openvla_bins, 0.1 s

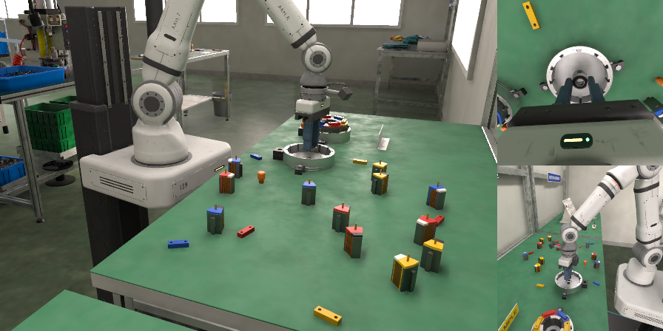R 165 -57 1119, -1 94 34, -55 27 -79, 31. Base. Camera 389, 1 -94 -35

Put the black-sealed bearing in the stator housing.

128 131 129 128 128 128 0 128 128 128
